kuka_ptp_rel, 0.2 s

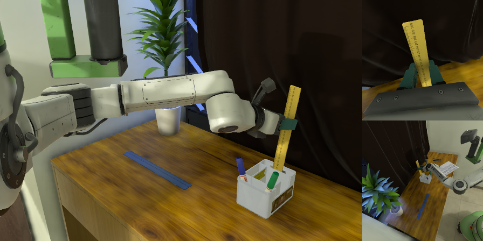R joints -99 76 87 91 -29 -33 129, 810 527 220, 78 53 -33, 57 -82 0, 33. Torso joints 405. Camera 556 -260 579, -2 91 -41, 100 2 -2

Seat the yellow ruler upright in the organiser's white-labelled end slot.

GRIP(51.9)
